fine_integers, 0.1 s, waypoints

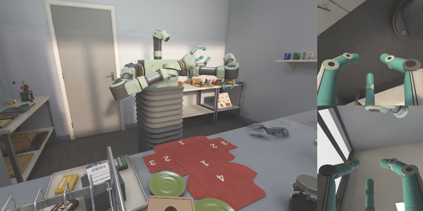R 408 130 1264, 1 95 33, -78 -20 60, 50, tips 0 -33 146, 29 16 146, -29 16 147. L 163 587 1002, 0 0 -100, 0 -100 0, 49, tips 0 33 147, 28 -16 147, -28 -16 147. Base. Camera 1175 -491 1238, -88 38 -27, 40 92 -2
40813,12977,126400,-6387,13580,18970,4982,0,-3303,14639,2856,1618,14650,-2861,1620,14650,16308,58657,100226,31396,0,-32,4921,0,3284,14677,2806,-1636,14653,-2806,-1638,14653,0,0,0

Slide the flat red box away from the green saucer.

49989,7823,123348,-3049,14100,15314,4948,0,-3376,14631,2888,1627,14657,-2888,1627,14657,16259,58714,100152,31408,-7,-22,4967,0,3277,14677,2833,-1664,14662,-2832,-1666,14662,-19,44,-2
